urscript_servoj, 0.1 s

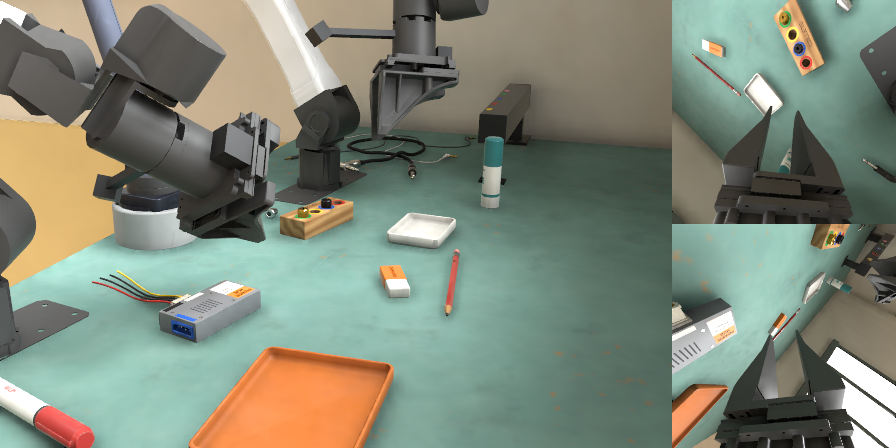R joints 32 -42 161 9 64 37, 208 -90 80, 37 76 -54, -32 65 69, 30. L joints 0 -32 133 68 68 40, 200 210 117, 17 -37 -91, -57 72 -40, 30. Camera 612 -673 313, -45 84 -32, 88 47 0
servoj([0.5565, -0.7393, 2.8014, 0.1543, 1.1089, 0.6414]) # right
rq_move(153) # right
servoj([0.0087, -0.5596, 2.3187, 1.1902, 1.1947, 0.7011]) # left
rq_move(152) # left

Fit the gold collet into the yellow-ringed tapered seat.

servoj([0.7222, -0.6696, 2.7598, 0.1244, 1.2361, 0.5882]) # right
